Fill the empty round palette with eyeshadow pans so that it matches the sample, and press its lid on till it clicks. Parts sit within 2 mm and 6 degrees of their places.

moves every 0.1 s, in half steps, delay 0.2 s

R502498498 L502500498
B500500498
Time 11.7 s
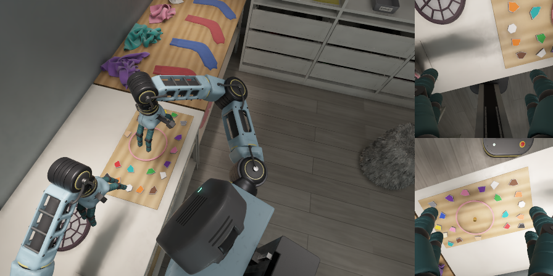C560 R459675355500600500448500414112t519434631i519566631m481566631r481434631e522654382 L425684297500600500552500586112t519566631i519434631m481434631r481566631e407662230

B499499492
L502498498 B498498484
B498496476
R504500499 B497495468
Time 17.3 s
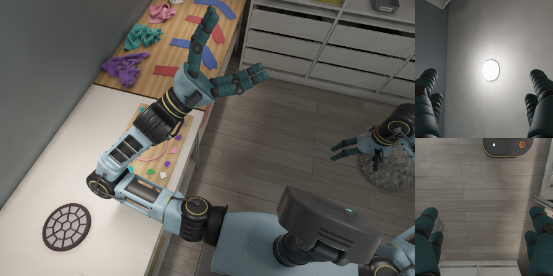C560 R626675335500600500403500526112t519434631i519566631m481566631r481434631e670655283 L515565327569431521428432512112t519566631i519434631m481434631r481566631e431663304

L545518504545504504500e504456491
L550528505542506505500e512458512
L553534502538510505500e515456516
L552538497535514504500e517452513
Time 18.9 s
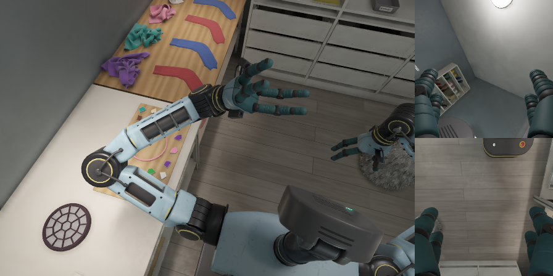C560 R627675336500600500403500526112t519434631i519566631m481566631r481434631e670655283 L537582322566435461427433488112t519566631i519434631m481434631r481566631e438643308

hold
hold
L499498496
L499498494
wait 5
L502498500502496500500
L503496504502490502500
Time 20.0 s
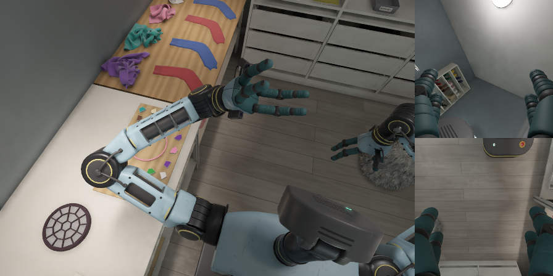C560 R627675336500600500403500526112t519434631i519566631m481566631r481434631e670655283 L537581322566435461427433488112t519566631i519434631m481434631r481566631e438643308

L503494508502484502500
L503492514503476504500e494500487
L501490518505470503500e493500483
L498488523505464503500e490504479
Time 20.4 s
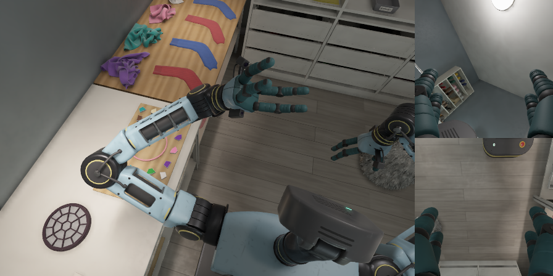C560 R627675336500600500403500526112t519434631i519566631m481566631r481434631e670655283 L538581324570437466429432481112t519566631i519434631m481434631r481566631e437643307

L495486529505458503500e488508478
L490484536505450505500e487512476
L483482542505446505500e488514478
L474480545505440505500e488518478
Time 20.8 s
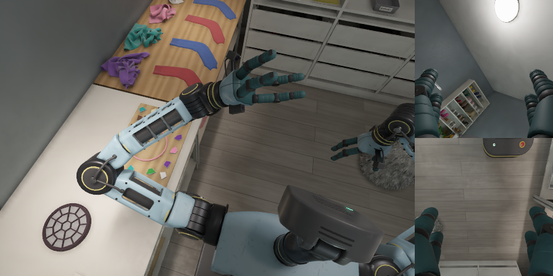C560 R627675336500600500403500526112t519434631i519566631m481566631r481434631e670655283 L537578330578439483438432462112t519566631i519434631m481434631r481566631e435644303

L463478552505436503500e485520476
L451478556505432503500e485522474
L439478558503430504500e486526478
L427480556499428504500e489530482
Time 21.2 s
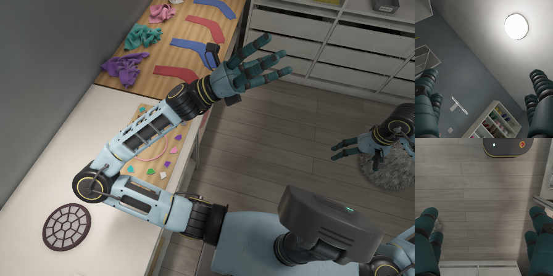C560 R627675336500600500403500526112t519434631i519566631m481566631r481434631e670655283 L532575340580441511459432439112t519566631i519434631m481434631r481566631e433647299

L416484554496430503500e488538488
L413490546494440499500e489542498
L433506533489464496500e492548512
L472520513488500488500e498550531
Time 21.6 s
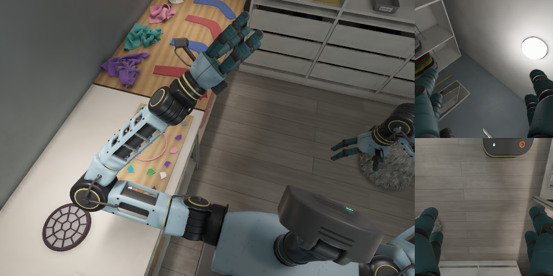C560 R627675336500600500403500526112t519434631i519566631m481566631r481434631e670655283 L518572351570443544488431429112t519566631i519434631m481434631r481566631e430653296

L524530485488544480500e505554552
L567532455491580473500e517550570
Re498496500 L586530427492604465500e525540581
Re500496498 L588524404491618461500e534524583
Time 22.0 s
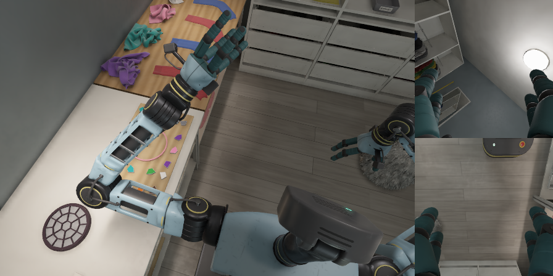C560 R626675336500600500403500526112t519434631i519566631m481566631r481434631e670655283 L518577350571439536469428438112t519566631i519434631m481434631r481566631e431662304

Re500498498 L579522390488622459500e541508582
L571520379487628462500e553496590
L556512360482642459500e574478604
L529496326484656456500e601462616
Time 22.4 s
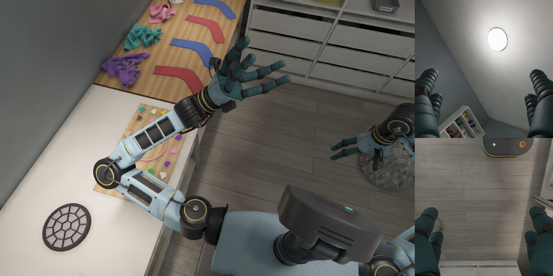C560 R626675336500600500403500526112t519434631i519566631m481566631r481434631e670654283 L533580332562423490422439485112t519566631i519434631m481434631r481566631e438665319

L486478301492662457500e627454617
L433466301500658457500e643456604
L378466321509652452500e654462588
L320476352517642440500e659472570
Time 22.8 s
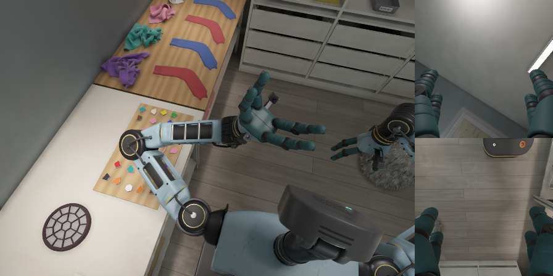C560 R627675336500600500403500526112t519434631i519566631m481566631r481434631e670654283 L532577299512410457434461564112t519566631i519434631m481434631r481566631e458658338

L264496389526616418500e654482551
L230526426528574395500e626492532
L226562457516532377500e593498518
L246594478502502367500e563504511
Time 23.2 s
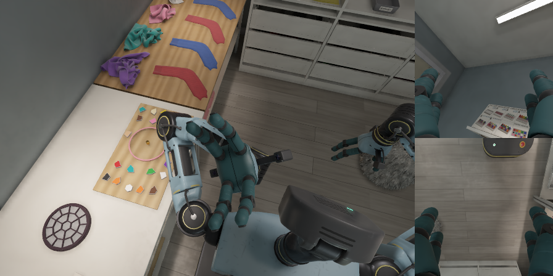C560 R627675336500600500403500526112t519434631i519566631m481566631r481434631e670654283 L493575276443428461478468592112t519566631i519434631m481434631r481566631e483654348

L279618492486488366500e548504505
L315632501474486371500e537504503
L349638509465488376500e531508504
L377638516458492384500e529510503
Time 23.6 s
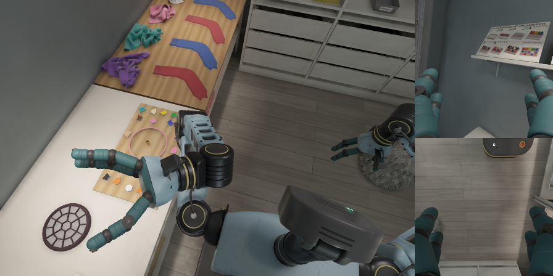C560 R627675336500600500403500526112t519434631i519566631m481566631r481434631e670654282 L451595273410488459459497591112t519566631i519434631m481434631r481566631e492655350

L404632520456496392500e531510502
L425622522453498401500e529510501
L443612523452502407500e531512502
L457600522454504415500e525512502
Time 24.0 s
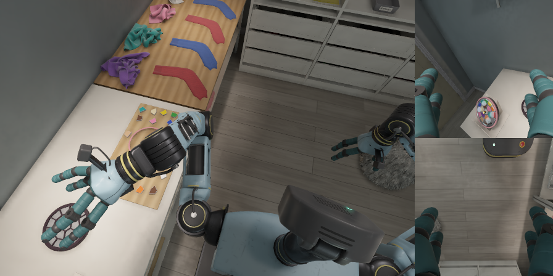C560 R627675336500600500403500526112t519434631i519566631m481566631r481434631e670654282 L433620276420535451469546583112t519566631i519434631m481434631r481566631e497657350

L469588522458506424500e522510500
L477574518459506434500e522510500
L483562517463506444500e516510499
L488550514469506451500e512508500
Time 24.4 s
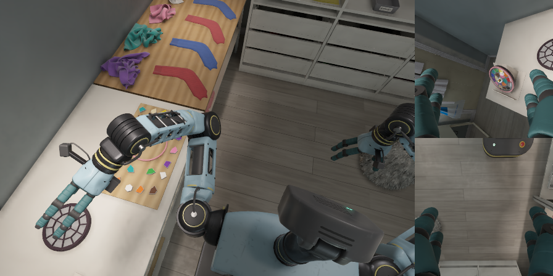C560 R627675336500600500403500526112t519434631i519566631m481566631r481434631e670654282 L427637280441553440500575566112t519566631i519434631m481434631r481566631e501659350

L492540512474506460500e514506499
L494532509480506467500e512504500
L495524505485504476500e510504500
L498514502491502485500
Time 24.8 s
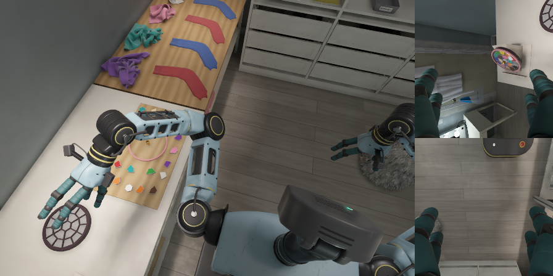C560 R627675336500600500403500526112t519434631i519566631m481566631r481434631e670654282 L425645282453556431524583551112t519566631i519434631m481434631r481566631e503660350

L498506500495502493500
hold
L500500498
hold
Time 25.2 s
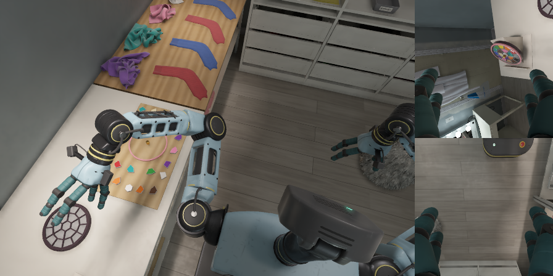C560 R627675336500600500403500526112t519434631i519566631m481566631r481434631e670654282 L425647283456555429530583547112t519566631i519434631m481434631r481566631e504661350

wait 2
L494508499501502496500
L473532507502514479500
L441578521508532454500e471468497
L414632542515554426500e452450495
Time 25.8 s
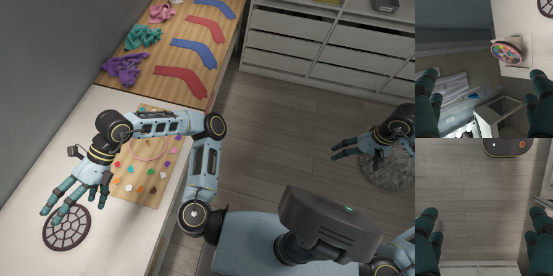C560 R627675336500600500403500526112t519434631i519566631m481566631r481434631e670654282 L424648283457556430532583547112t519566631i519434631m481434631r481566631e503660350

L406688574525578406500e437436487
L419724612540600399500e433426480
L453734651558612404500e432424472
L493710674568612418500e435430467
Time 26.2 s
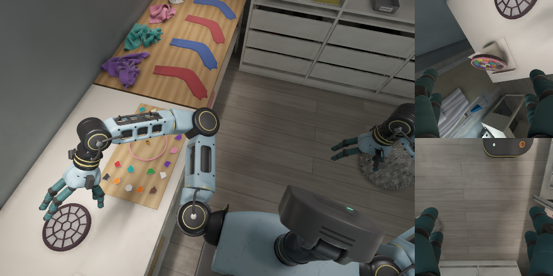C560 R627675336500600500403500526112t519434631i519566631m481566631r481434631e670654282 L410674293468580450578552533112t519566631i519434631m481434631r481566631e493650348

L524662673570596438500e445442467
L534606640559572459500
L528554588541542478500
L515520540
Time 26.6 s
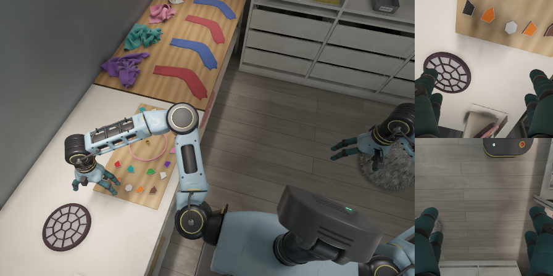C560 R626675336500600500403500526112t519434631i519566631m481566631r481434631e670654282 L409710323496600496599503484112t519566631i519434631m481434631r481566631e483640344

L506504509510506498500
hold
hold
hold
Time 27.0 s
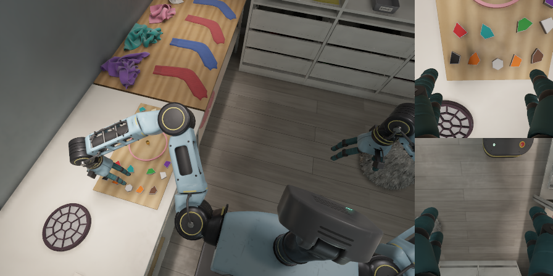C560 R627675336500600500403500526112t519434631i519566631m481566631r481434631e670654282 L412714331503600509596500472112t519566631i519434631m481434631r481566631e481638342

L518548501500492500500t500489500i500511500m500511500r500489500
L540600505500484500500t500488500i500512500m500512500r500488500
L554636506500478500500t500489500i500511500m500511500r500489500
L554634504500478500500t500489499i500511499m500511499r500490499e507538517
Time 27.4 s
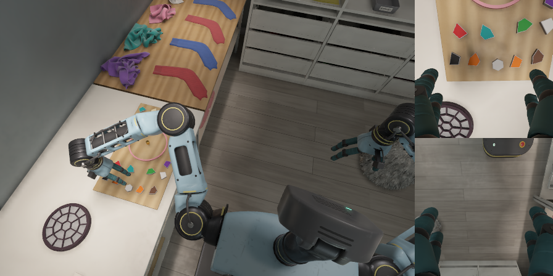C560 R626675336500600500403500526112t519434631i519566631m481566631r481434631e670654283 L413719332503599510597500474105t519560632i519439632m481439632r481561632e482641344

L538598499t500489500i500511500m500511500r500489500
L520556496t500489500i500511500m500511500r500489500
L506522497502498500500t500488500i500512500m500512500r500488500
Lt500488500i500511500m500511500r500489500
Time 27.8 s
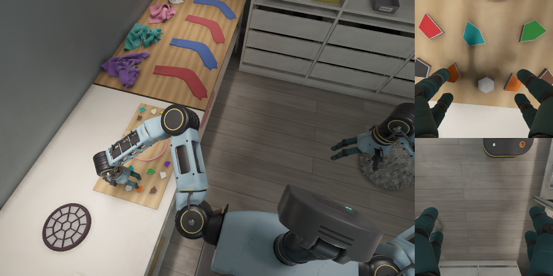C560 R626675336500600500403500526112t519434631i519566631m481566631r481434631e670654282 L421740333502599510599500485077t519546631i519452631m481452631r481548631e483647346

Lt500488500i500511500m500511500r500489500
Lt500489500i500512500m500512500r500488500
Lt500495500i500511500m500511500r500489500
Lt500496500i500505500m500505500r500495500
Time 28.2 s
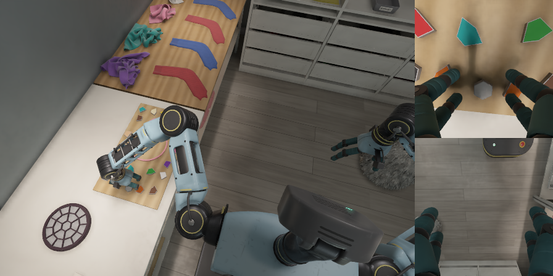C560 R626675336500600500403500526112t519434631i519566631m481566631r481434631e670654282 L421742333502599511599500485050t519532631i519465631m481465631r481535631e482647346

hold
L502504498500502500500t500489497i500514496m500514496r500486496
L500516500500504500500t500490500i500512500m500512500r500488500
L500522500500506500500t500489500i500512500m500512500r500488500
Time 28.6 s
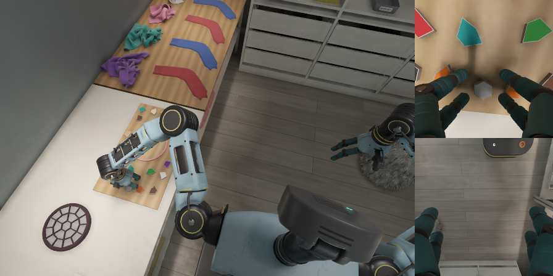C560 R626675336500600500403500526112t519434631i519566631m481566631r481434631e670654282 L421742333502599511599500485038t519526631i519472631m481472631r481528631e482647346

L500520500t500491501i500509501m500509501r500491501
L500514498t500490496i500516494m500516494r500484494
Lt500479489i500532481m500532481r500467481
Lt500473482i500539469m500543467r500457467
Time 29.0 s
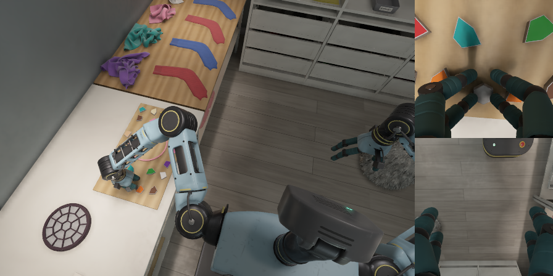C560 R627675336500600500403500526112t519434631i519566631m481566631r481434631e670654282 L421745333502599510598500483010t519512631i519487631m481486631r481514631e481649346

Lt500477485i500532474
Lt500478486
Lm500544467r500457467
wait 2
Lm500544466
L500506498
L500504498
L500500498
L500490498
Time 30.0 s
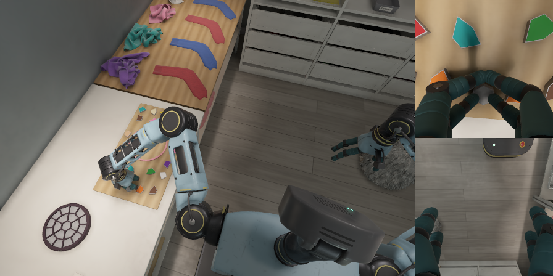C560 R627676336500600500403500526112t519434631i519566631m481566631r481434631e670654283 L422745333502599510598500482000t519506627i519497626m481486631r481513630e481649346

L500478498
L495466493500498500500r500457466
L485458486
L464456472500494500500
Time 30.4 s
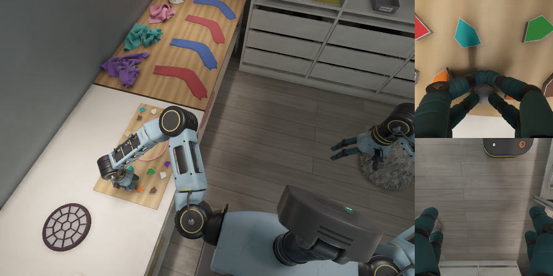C560 R626675336500600500403500526112t519434631i519566631m481566631r481434631e670654283 L421742333502599510599500483000t519506627i519497626m481486631r481514631e482647346

L439460454500490500500
L411468435500486500500
L392476420500484500500e398516466
L380486410500482500500e388522454
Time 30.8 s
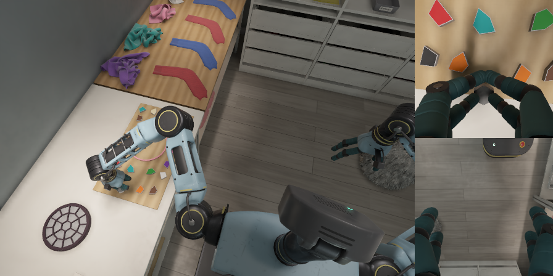C560 R627675336500600500403500526112t519434631i519566631m481566631r481434631e670654282 L412735326502599510599500488000t519506627i519497626m481486631r481514631e475647344

L377494407500482502500e386528442
L377500407500482502500
L377504407500482502500
L382512412500482502500
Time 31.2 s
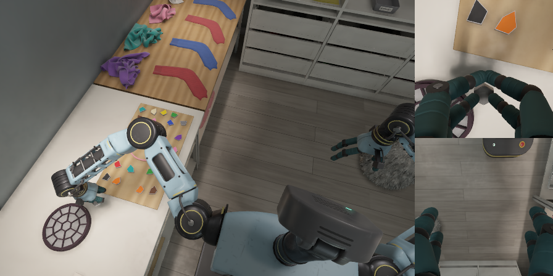C560 R626675336500600500403500526112t519434631i519566631m481566631r481434631e670654282 L390733310501599510600499499000t519506627i519497626m481486631r481514631e454652334

L393520418501482504500
L415528434501486504500
L438532452501490504500
L464532472
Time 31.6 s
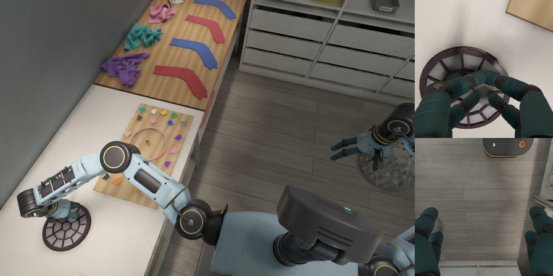C560 R626675336500600500403500526112t519434631i519566631m481566631r481434631e670654283 L370737296501599510600498509000t519506627i519497626m481486631r481514631e438661318

L483528487
L495520497
hold
hold
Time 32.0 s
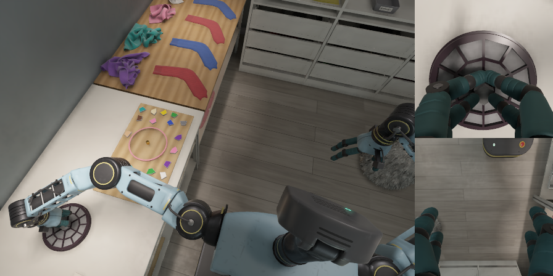C560 R626675336500600500403500526112t519434631i519566631m481566631r481434631e670654283 L366742292500599510599499512000t519506627i519497626m481486631r481514631e434664312

hold
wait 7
L500498498504498501500
L497498496508498501500
hold
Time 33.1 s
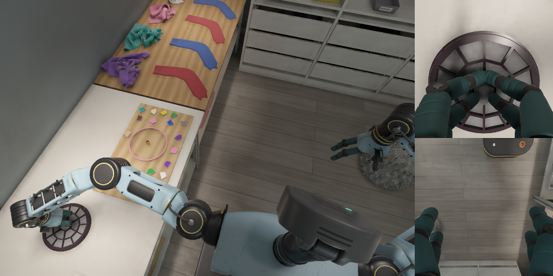C560 R626675336500600500403500526112t519434631i519566631m481566631r481434631e670654283 L366743293499599511599500512000t519506627i519497626m481486631r481514631e434664312

L499500496
L500504498502500502500
L500508498
L502508498
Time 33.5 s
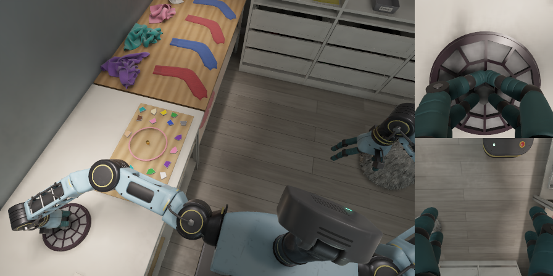C560 R626675336500600500403500526112t519434631i519566631m481566631r481434631e670654283 L365743292499599514599499512000t519506627i519497626m481486631r481514631e434665311

L502510498
hold
L500510498
hold
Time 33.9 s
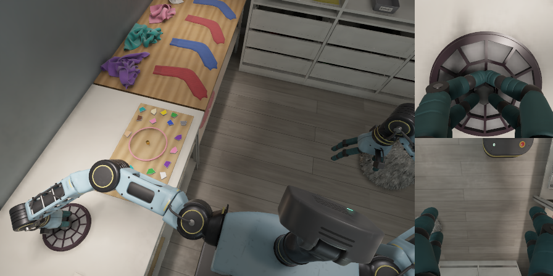C560 R627676336500600500403500526112t519434631i519566631m481566631r481434631e670654283 L365743292498599514599501512000t519506627i519497626m481486631r481514631e433665311

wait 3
L500504498
L500500498
L500494498
L502490498
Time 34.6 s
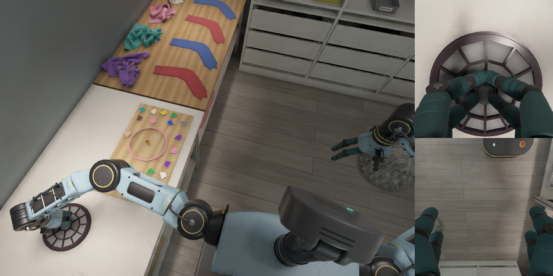C560 R627676336500600500403500526112t519434631i519566631m481566631r481434631e670654283 L365743292498599514599501512000t519506627i519497626m481486631r481514631e434665311

hold
hold
L502496498
hold
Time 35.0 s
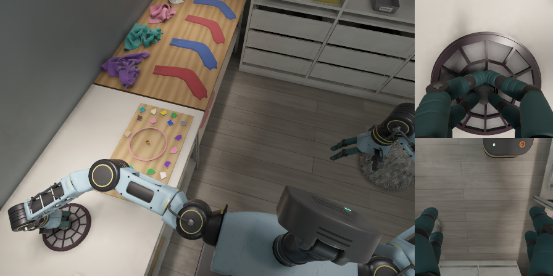C560 R626675336500600500403500526112t519434631i519566631m481566631r481434631e670654283 L365742292498599514599500513000t519506627i519497626m481486631r481514631e434664311

hold
hold
hold
L505498493504500499500
L508500486508498501500
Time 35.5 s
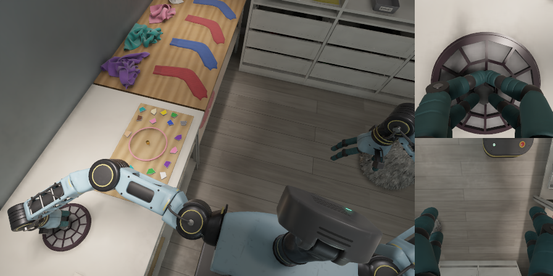C560 R626675336500600500403500526112t519434631i519566631m481566631r481434631e670654283 L365742292498599514599500512000t519506627i519497626m481486631r481514631e434664311

hold
L504502491
L504506497
L502508498
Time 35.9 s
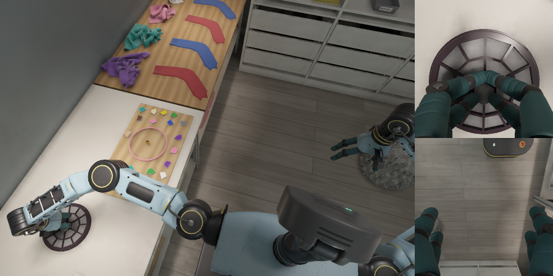C560 R626675336500600500403500526112t519434631i519566631m481566631r481434631e670654283 L366742291498598518599500513000t519506627i519497626m481486631r481514631e433664310

L502510498
L502510498
L500510498
L500510498502500500500
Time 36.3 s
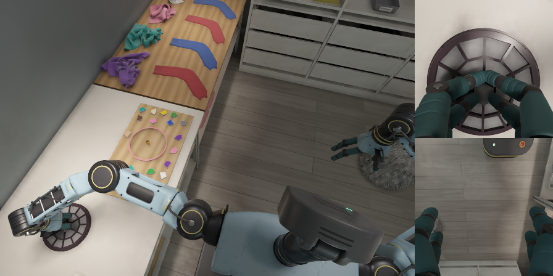C560 R627675336500600500403500526112t519434631i519566631m481566631r481434631e670654283 L366743291498598518599500513000t519506627i519497626m481486631r481514631e433665310

Lm500543466
hold
hold
L498504498r500457467
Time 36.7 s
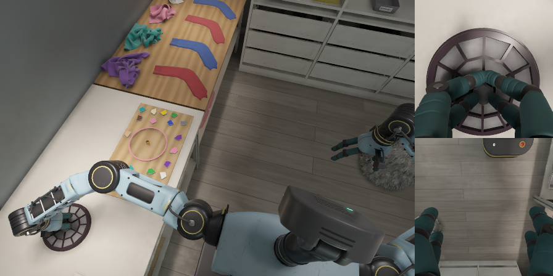C560 R627676336500600500403500526112t519434631i519566631m481566631r481434631e670654283 L366743291498598518599500513000t519506627i519497626m481486631r481513630e433665310

L498500498
L500494498
L500490498
Lr500457466
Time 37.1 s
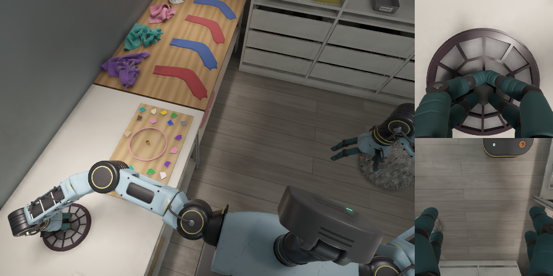C560 R626675336500600500403500526112t519434631i519566631m481566631r481434631e670654283 L366743291498598518599499513000t519506627i519497626m481486631r481514631e433665310

L502492498
hold
hold
hold
